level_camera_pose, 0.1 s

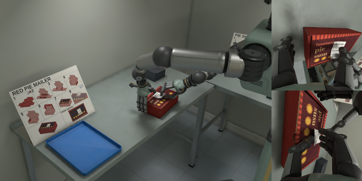R 195 951 1519, -80 58 14, -57 -81 10, 12, tips 0 -15 145, 23 14 146, 0 15 147, -23 13 146. L 100 970 1474, 27 92 28, 50 -39 78, 126, tips 0 76 145, 23 -74 147, 0 -74 147, -23 -74 147. Base. Camera 1051, 1 52 85, 100 -2 0
R549738630420558514443419510012t500500500i500500500m500500500r500500500 L525743619527592528550461578126t500500500i500500500m500500500r500500500 B500500500

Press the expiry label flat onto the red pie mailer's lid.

R549738630420558514443418510012 L527747621528591530550459577126t500499500i500501500r500501500
